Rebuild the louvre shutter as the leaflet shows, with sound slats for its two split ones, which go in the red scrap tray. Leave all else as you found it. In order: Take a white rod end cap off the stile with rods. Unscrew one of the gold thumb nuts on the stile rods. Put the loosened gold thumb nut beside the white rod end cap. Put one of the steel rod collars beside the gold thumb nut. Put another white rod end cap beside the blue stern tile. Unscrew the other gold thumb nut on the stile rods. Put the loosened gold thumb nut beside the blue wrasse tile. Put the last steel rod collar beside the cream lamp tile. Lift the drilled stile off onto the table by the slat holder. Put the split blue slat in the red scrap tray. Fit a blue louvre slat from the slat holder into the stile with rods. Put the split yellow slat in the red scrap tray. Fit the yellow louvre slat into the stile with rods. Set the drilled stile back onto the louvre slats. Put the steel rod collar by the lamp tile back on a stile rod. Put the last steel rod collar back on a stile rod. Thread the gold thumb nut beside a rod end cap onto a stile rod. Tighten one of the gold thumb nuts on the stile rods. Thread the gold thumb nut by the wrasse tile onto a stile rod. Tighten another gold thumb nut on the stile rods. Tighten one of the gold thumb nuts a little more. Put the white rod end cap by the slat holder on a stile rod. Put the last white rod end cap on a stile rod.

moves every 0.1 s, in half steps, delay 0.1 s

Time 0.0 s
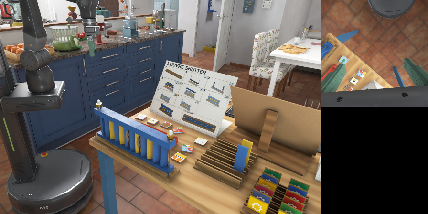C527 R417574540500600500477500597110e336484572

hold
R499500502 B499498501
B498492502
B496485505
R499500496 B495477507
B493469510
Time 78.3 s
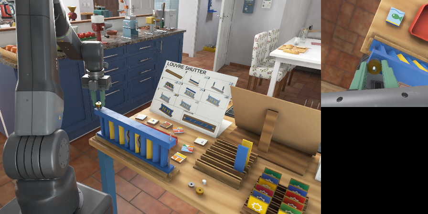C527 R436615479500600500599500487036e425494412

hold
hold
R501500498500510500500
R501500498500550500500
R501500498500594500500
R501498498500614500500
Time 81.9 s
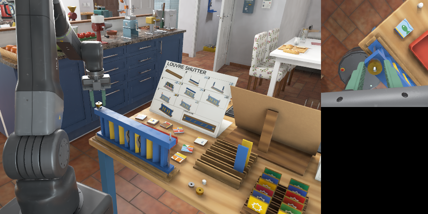C527 R435615479501600500596500529035e425494412

hold
hold
hold
hold
hold
R501500498500492500500
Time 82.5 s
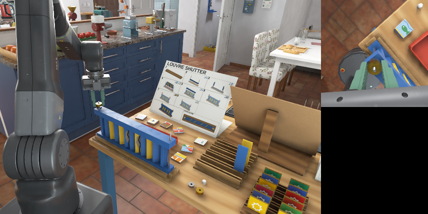C527 R435615479500600500596500529025e425494411

R501500498500450500500
R501500498500406500500
R501500498500386500500
R501500498500382500500
R501500498500382500500
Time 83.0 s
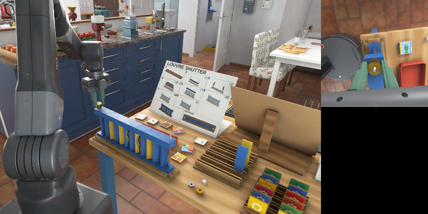C527 R435615479500600500543500590025e425494412

R501500498500382500500
R501500498500382500500
R501500498500382500500
R501500498500384500500
R501500498500384500500
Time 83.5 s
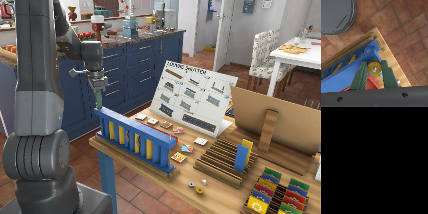C527 R435615479500600500430500571025e425494411

R501500498500382500500
R501500498500382500500
R500500500500382500500
R500500500500382500500
R500500500500382500500
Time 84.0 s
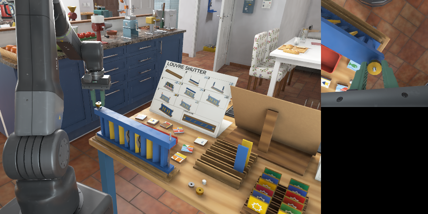C527 R436615479500600500403500478025e425494411

R500500500500382500500
R500500500500382500500
R498500499500382500500
R498500499500382500500
R499500498500382500500
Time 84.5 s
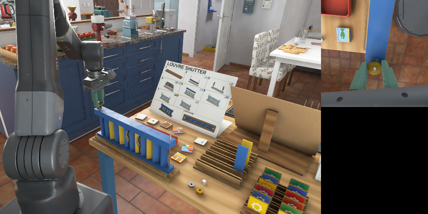C527 R436615479500600500490500401025e425494411

R499500498500382500500
R499500498500384500500
R499500498500384500500
R499500498500382500500
R499500498498382499500
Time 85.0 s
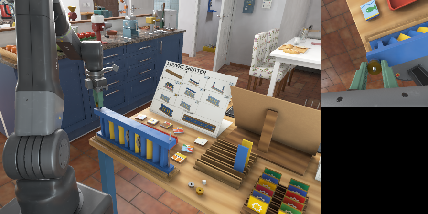C527 R436615479500600500579500438025e425494411

R501500498498390499500
R501500498499432502500
R501500498499476502500
hold
hold
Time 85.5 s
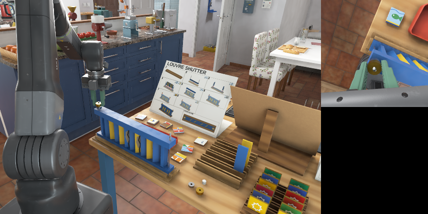C527 R436615479500600500599500487025e425494412

R501500498500502500510
R501500498500502500509
hold
hold
hold
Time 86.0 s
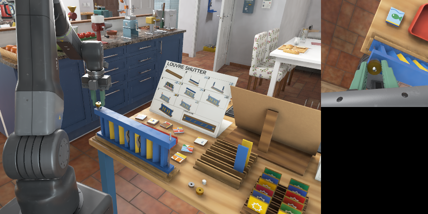C527 R436615479500600499599500486034e425494412

hold
R501498498502508501500
R501498498500548500500
R501498498500594500500
R501498498500614500500
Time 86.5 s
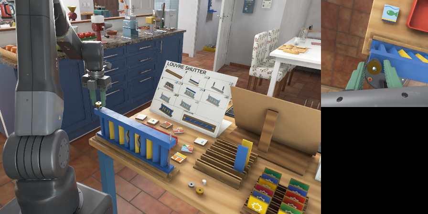C527 R436615479500600500587500451034e425494412

R499498498500618500500
R501498498500618500500
R501500498500618500500
R501500498500618500500
R501498498500616500500
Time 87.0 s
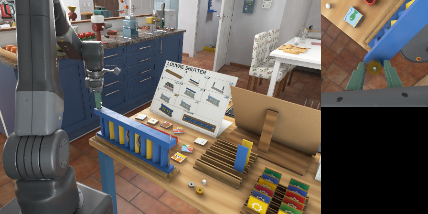C527 R436615479500600500493500400034e425494412

R501498498500616500500
R501498498500618500500
R501500498498618499500
R501500498500618500500
R501498498500618500500
